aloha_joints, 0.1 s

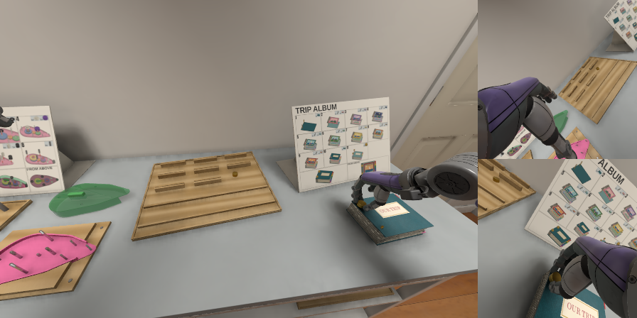R joints 82 65 -53 103 66 -60 16, 557 -292 62, -1 -1 -100, 95 32 -1, 14, tips 14 32 124, 23 61 125, 6 62 125, -10 43 55. L joints 98 119 -23 125 116 -85 21, 290 380 362, 0 0 -100, -100 0 0, 96, tips 15 12 123, 21 -106 124, 4 -106 125, -13 -107 122. Torso joints 379. Base. Head 9 36. Camera 188 14 453, 79 13 -59, 16 -99 0
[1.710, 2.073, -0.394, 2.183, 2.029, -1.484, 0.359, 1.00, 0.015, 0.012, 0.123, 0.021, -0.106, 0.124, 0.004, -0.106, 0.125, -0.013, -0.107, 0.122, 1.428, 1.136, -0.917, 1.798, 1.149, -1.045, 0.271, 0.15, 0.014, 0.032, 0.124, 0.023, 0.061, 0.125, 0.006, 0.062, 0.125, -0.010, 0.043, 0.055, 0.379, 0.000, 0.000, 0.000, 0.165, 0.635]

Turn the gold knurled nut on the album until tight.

[1.711, 2.073, -0.395, 2.183, 2.029, -1.484, 0.359, 1.00, 0.015, 0.012, 0.123, 0.021, -0.106, 0.124, 0.004, -0.106, 0.125, -0.013, -0.107, 0.122, 1.361, 1.058, -0.841, 1.908, 0.796, -1.293, 0.835, 0.00, 0.017, 0.045, 0.120, 0.023, 0.056, 0.123, 0.006, 0.055, 0.122, -0.010, 0.043, 0.056, 0.379, 0.000, 0.000, 0.000, 0.163, 0.635]
